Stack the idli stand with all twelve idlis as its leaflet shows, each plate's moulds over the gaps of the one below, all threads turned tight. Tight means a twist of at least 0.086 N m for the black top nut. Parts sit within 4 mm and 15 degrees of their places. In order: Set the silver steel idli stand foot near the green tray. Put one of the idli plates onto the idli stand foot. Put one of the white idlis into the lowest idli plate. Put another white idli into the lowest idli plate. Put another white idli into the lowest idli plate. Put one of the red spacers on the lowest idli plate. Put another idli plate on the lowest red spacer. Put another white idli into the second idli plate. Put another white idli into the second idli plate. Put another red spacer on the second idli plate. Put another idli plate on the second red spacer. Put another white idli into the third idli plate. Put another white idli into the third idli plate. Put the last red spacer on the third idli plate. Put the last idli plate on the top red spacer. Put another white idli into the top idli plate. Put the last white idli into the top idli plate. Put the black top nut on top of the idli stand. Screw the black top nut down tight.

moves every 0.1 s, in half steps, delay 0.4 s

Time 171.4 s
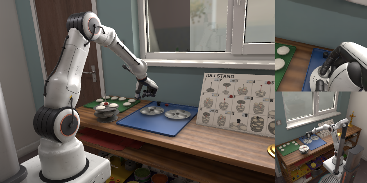C515 R503598574474593526570500571004t524548655i526584656m509562603r486557592l470556583e452489454

R520516497503492501500
R508504497
R502498499
hold
hold
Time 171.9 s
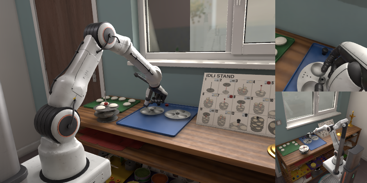C515 R515611574469593521556501583019t524538655i524595656m509562605r486557594l469556584e465498461

R505504504
R509512511
R509524511
R508528509
R505524504
R502520499
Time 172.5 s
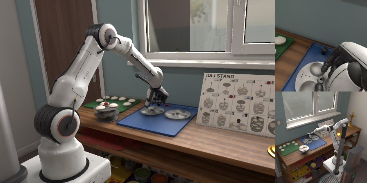C515 R516612574469593521556500583019t524538655i524595656m509562605r486557594l469556584e466499462

R499516498
R499516498
hold
hold
Rt500502500i500498500
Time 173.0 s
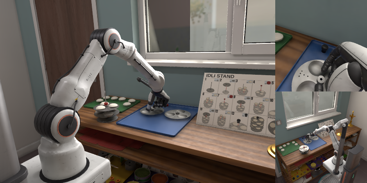C515 R518619576469593521556500583019t524538655i524595656m509562605r486557594l469556584e469503465

Rt500505500i500496500
Ri500496500
R499500498i500496500
Ri500496500
Rt499501500i500496500
Rt499502500i500496500
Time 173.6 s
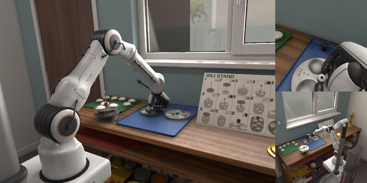C515 R518621576469593521556500583016t525540654i525593656m509561605r486557594l469556584e470504466

Rt499503500i500496500
Rt500503500i501496500
Rt500503500i501496500
Rt500499500i499500500
Rt500504499i500496498m500500499r500500498l501500499
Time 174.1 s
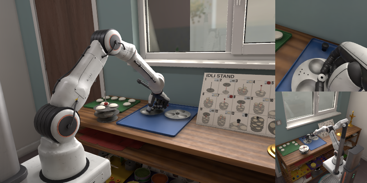C515 R518621576469593521556500583009t525544654i525588656m509561605r486557594l469556584e470504466

Rt501510496i502490495m500500496r500500496l501500496
Rt501514494i502487493m500500495r500500496
Rt501511496i502489495m500500495r500500496l501501496
Rt500507498i501492497m500500495r500500496l501501496
Rt500505499i501494498m500500496r500501496
Rm500500496r500501496l500501497
Rt500507497i501493497m500500496r500501496l500501497
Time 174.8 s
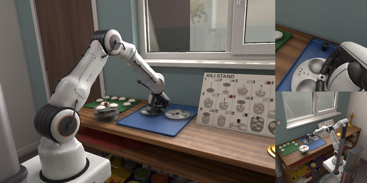C515 R518621576469593521556500583004t525547654i526584656m509561601r486557590l470556581e470504466

R499498498t501510496i502490495m500500496r500501496l500501497
R499490498t501511496i502489495m500501496r500501497l500501497
R496478498t500507498i501493497m500501497r499501497
R488456496500502500500m500502498r499502498l500501498
R474442493500504500500t501508497i502492496
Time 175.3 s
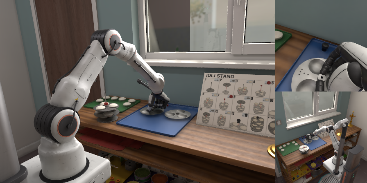C515 R518621576469593521556500583005t525547654i525584656m509562594r486558584l470558576e469504466

R456430490500510500500t501506498i501493497m500501499r500502499
R441426485499516498500t502508497i502492496r500502499
R434428482499520498500t502509496i502490495
R434432482498518501500t502512495i502488494
R438440484498516501500t502513494i502487493
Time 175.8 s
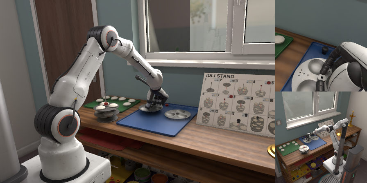C515 R516613576469593522558500582005t524547654i525584656m509564589r486560580l469559572e466500463

R442446487498516501500i502486493
R445450487498514501500t502514494
R447450486497514499500
R446452485497514499500
R438452484498514501500
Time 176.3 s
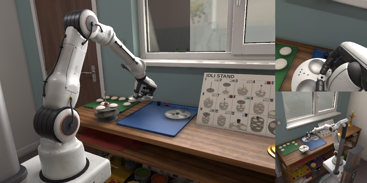C515 R501596572473593527570499572005t525547654i525584656m509564589r486561579l469559572e449486450

R433450483498516501500
R426450483498518501500
R417452481498520501500
R412460480497520499500
R409472479497520499500
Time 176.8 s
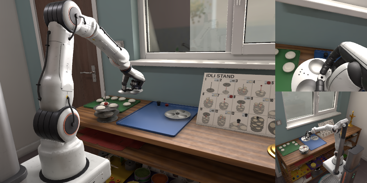C515 R484582569478593531580499560005t525547654i525584656m509564589r486561579l469559572e438481438

R410486481498518501500
R421502483499514503500
R437514485498512501500
R459516490498508501500
R478510495498504501500
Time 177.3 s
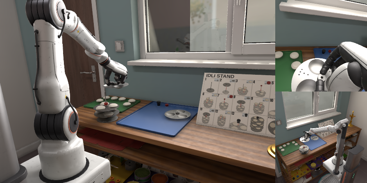C515 R461571564485593534590499543005t525547654i525584656m509564589r486561579l469559572e431478427

hold
hold
hold
R501498497
hold
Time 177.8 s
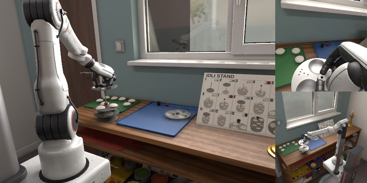C515 R447573561489593536594499534005t525547654i525584656m509564589r486561579l469559572e429478426

R502500496
hold
hold
hold
R501500497501498502500
R501504497501496502500
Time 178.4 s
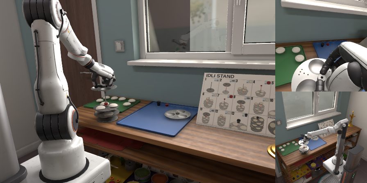C515 R447574561488593535594499534005t525547654i525584656m509564589r486561579l469559572e429478426

R501506497500494500500
R501506497500494500500
hold
R503498498
hold
hold
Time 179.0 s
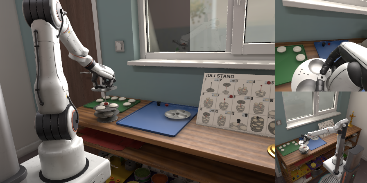C515 R446575561486593535593500537005t525547654i525584656m509564589r486561579l469559572e429478426

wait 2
R501502497
R501508497
R501512497
R502510499
hold
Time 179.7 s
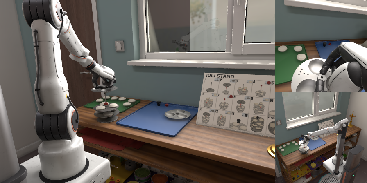C515 R447575561486593535593500538005t525547654i525584656m509564589r486561579l469559572e429478426

hold
hold
hold
R501506497
R501516497
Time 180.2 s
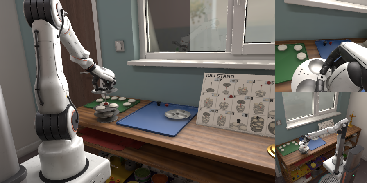C515 R447578561486593535593500538005t525547654i525584656m509564589r486561579l469559572e429478427

R501530497
R501538497
R502542499
R502542499
R501538497
R501528497
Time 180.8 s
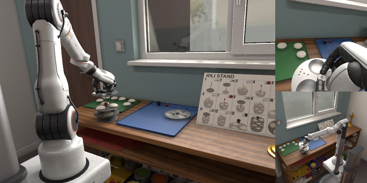C515 R447583561486593535593500538005t525547654i525584656m509564589r486561579l469559572e429478429

R501520497
R501512497
R502504499
hold
R501498497
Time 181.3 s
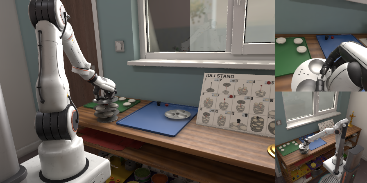C515 R447594561486593535593500538005t525547654i525584656m509564589r486561579l469559572e429479434

hold
Rt501510496i502489495
Rt500503499i501496499
Rt500499500i500501500
Rt500499500i500501500
Rt500498500i499502500
Rt500498500i499502500
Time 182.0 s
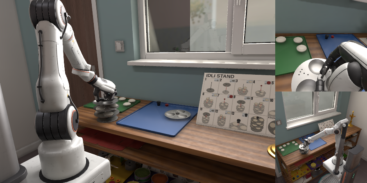C515 R447595561486593535593500538005t525547654i525584656m509564589r486561579l469559572e429479435

Rt500494500i499507500m500499503r500499502l500499502
Rt500492500i499511499m500499508
Rt500494500i499510499m500497510r500497508l501497507
Rm500499510r500498505l501498504
Ri500500501m500500508r500496506l501498508
Rr500497505
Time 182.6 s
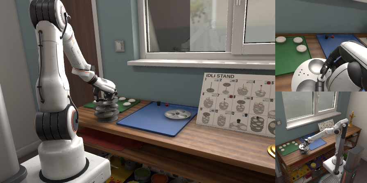C515 R447595561486593535593500538012t524543654i525588657m509564590r486561580l469559572e429479435

R502496499i500498500m500500503l501499505
R501484497i500498500r500500503
R503466493m500500501r500501502l500500502
R509442480
R515428467r500501502
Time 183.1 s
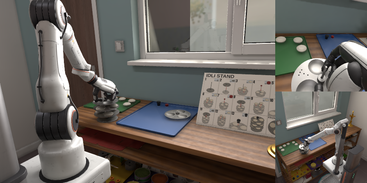C515 R447595561486593535593500538021t524537654i524597657m509562604r486556589l469556582e429479435

R514438465
R511462472l501500500
R505484485
hold
R502498499
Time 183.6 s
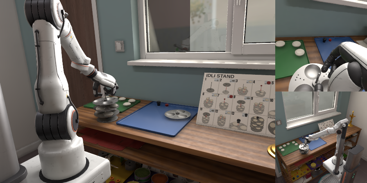C515 R448584558486593535593500538020t524537654i524595657m509562605r486556593l469555585e429478426

hold
Ri500501500
Rt500497505i499506507
Rt500483517i497522518
Rt499464522i497540520
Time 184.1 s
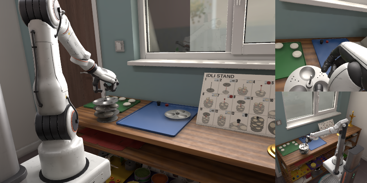C515 R449579554486593535593500538020t524537654i524595657m509562605r486557594l470555585e429477421

Rt498456514i499538511
Rt499468503i501527500
Rt498485498
Rt499494499
Rt499497499
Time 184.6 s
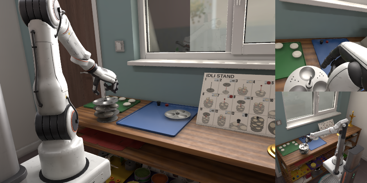C515 R450579554486593535593500538052t524518672i520622676m509562605r486557594l470555585e429477421

hold
R503500498t500507502i500497501
R516500499499502498500t500513502i500492502
R535502504497504499500t500514501i500488501
R564504512497508499500i500490500
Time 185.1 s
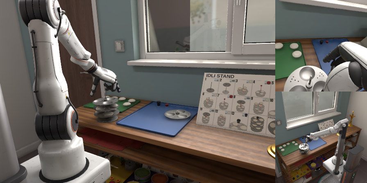C515 R450579554486593535593500538100t522484675i521648676m509562605r486557594l470555585e429477421

R584508518496510498500i500493499
R595510528494512499500i500492499
R596510537493514497500t500502498i500489500
R592508546495514496500t500508500i500489500
R585508553495514496500t500512500i500488500
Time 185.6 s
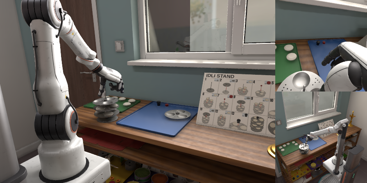C515 R457579556487593534594500535077t522499679i522634679m509562605r486557594l470555585e430478424

R581508562495514496500t500512500i500489500
R572510570495514496500t500510500i500495500
R566510579496514498500t500503500
R561514582498514497500t500506500i501491499m500500499r500501499l500500498
R557524580497514495500t500501500i500498500m499500500r500501500l500500499
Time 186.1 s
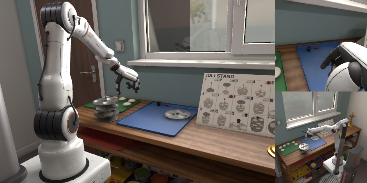C515 R482582567492595529597501524061t522508677i522618678m509562605r486557594l470555585e435481442

R551540574495514496500t499504500m500500501
R540560560496514498500t499503500m500500501l500500501
R529574543498512497500
R514562522501510497500
R504542507501506497500
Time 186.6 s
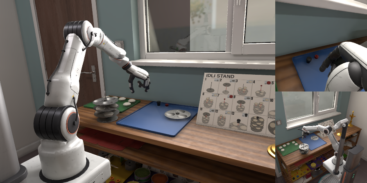C515 R502588589497597523599501510045t522519677i522609678m508562605r486557593l470555584e444495468

R500518500
hold
hold
hold
hold
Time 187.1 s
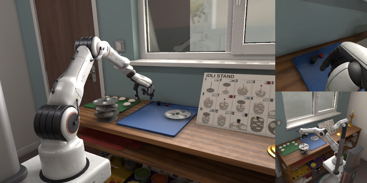C515 R508604597500598520600500501043t521522677i522611678m509562606r486557594l470555585e448510483

hold
B502506500
B504517500
B507530499
B510540499
B512548499
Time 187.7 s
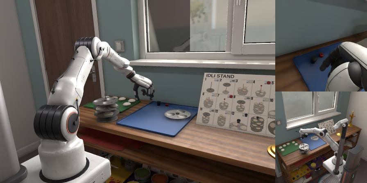C515 R508604598500598521600500502043t521522677i522611678m509562606r486557594l470555585e448511483

B513555499
B515560499
B515562499
B515562499
B514560499
